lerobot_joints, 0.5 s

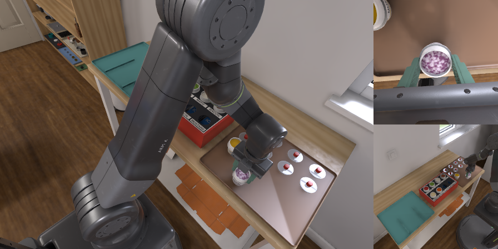R joints 12 36 103 0 41 -12, 447 -151 61, 0 0 -100, 0 -100 0, 52. Torso joints 492. Base. Camera 58 -218 689, 48 42 -77, 72 -69 7
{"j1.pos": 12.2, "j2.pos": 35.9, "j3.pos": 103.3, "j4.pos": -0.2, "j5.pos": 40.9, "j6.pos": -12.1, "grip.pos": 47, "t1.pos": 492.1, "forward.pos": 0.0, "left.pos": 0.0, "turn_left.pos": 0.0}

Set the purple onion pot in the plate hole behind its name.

{"j1.pos": 5.1, "j2.pos": 27.0, "j3.pos": 101.0, "j4.pos": -0.1, "j5.pos": 52.1, "j6.pos": -5.1, "grip.pos": 39, "t1.pos": 492.1, "forward.pos": 0.0, "left.pos": -0.1, "turn_left.pos": 0.0}
